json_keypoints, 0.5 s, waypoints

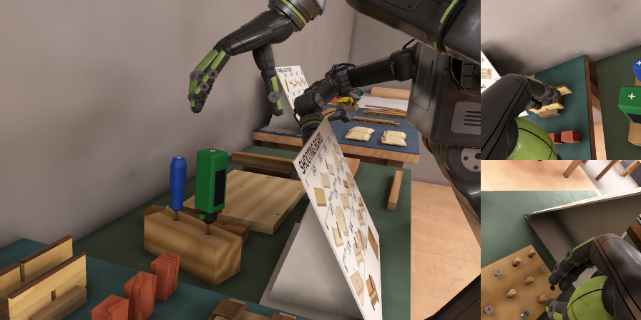R 291 -48 78, -3 9 -100, -35 93 10, 15, tips 15 32 125, 24 62 125, 7 62 125, -10 41 66, -21 39 60. L 440 396 321, 1 0 -100, -98 -20 -1, 96, tips 15 12 123, 21 -106 124, 4 -106 125, -13 -107 122, -28 -104 102. Base. Camera 327 1016 408, 16 -95 -26, -98 -18 7
{"right": {"points": [294.3, -59.2, 197.5, 297.0, -64.2, 76.4, 284.7, -31.4, 79.9], "thumb": [15.0, 31.7, 124.7], "index": [23.7, 61.5, 125.3], "middle": [6.7, 62.1, 125.4], "ring": [-10.0, 40.7, 66.1], "little": [-21.2, 39.2, 59.6]}, "left": {"points": [439.7, 395.8, 440.6, 383.6, 383.8, 320.3, 497.2, 407.3, 320.9], "thumb": [15.1, 12.0, 123.1], "index": [21.1, -105.7, 124.2], "middle": [4.0, -106.2, 125.3], "ring": [-12.5, -106.9, 121.5], "little": [-28.1, -104.4, 102.2]}, "base": [0.0, 0.0, 0.000]}

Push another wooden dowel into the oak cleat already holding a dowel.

{"right": {"points": [293.0, -60.7, 170.5, 293.0, -58.8, 50.1, 285.9, -39.9, 52.1], "thumb": [15.0, 42.5, 124.8], "index": [23.7, 52.4, 125.5], "middle": [6.7, 51.7, 125.5], "ring": [-10.1, 40.8, 65.2], "little": [-20.9, 39.3, 59.7]}, "left": {"points": [439.5, 395.4, 440.7, 383.7, 383.5, 320.2, 497.3, 407.0, 321.1]}, "base": [0.0, 0.3, 0.001]}
